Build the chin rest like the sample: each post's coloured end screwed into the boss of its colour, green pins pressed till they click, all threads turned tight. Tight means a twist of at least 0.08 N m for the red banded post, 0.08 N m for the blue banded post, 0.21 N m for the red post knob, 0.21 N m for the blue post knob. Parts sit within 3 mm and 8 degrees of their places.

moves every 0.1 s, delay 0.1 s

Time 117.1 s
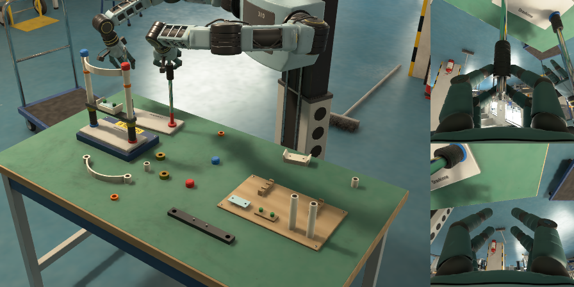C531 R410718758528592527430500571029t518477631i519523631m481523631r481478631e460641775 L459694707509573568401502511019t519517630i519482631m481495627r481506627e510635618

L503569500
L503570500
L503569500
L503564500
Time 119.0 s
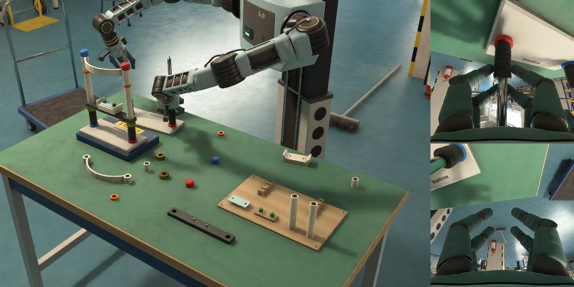C531 R410718758528592527430501571029t518477631i519523631m481523631r481478631e460641775 L460739707509573568401502511026t518521630i519479631m481492627r481509627e512665630

L501498497t500508500i500492500m500481503r500518503
L500494486m500489501r500511501
L500490472m500494501
L501487456500498501500
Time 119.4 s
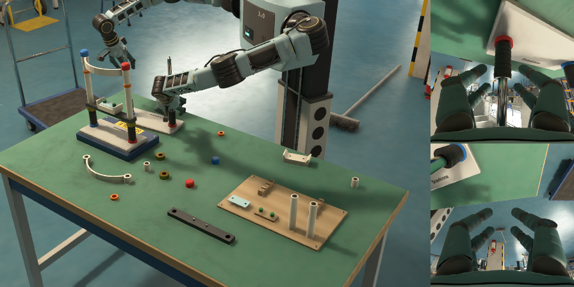C531 R410718758528592527430501571029t518477631i519523631m481523631r481478631e460641775 L460739706509573568401502510050t518534631i519468631m481470631r481530631e512665629

L504487445500496501500e508483453
L512492435500492500500
L521498429500488500500
L528503425500484500500
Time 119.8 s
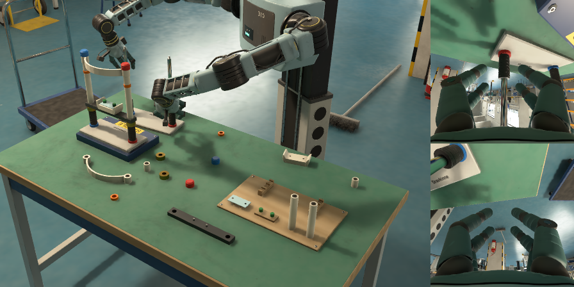C531 R410718758528592527430501571029t518477631i519523631m481523631r481478631e459641775 L460735690505573568400501506049t518533631i519468631m481468631r481532631e514660614

L531505424500483500500
L532506423500482500500
L532506423500482500500
L532507423500482500500
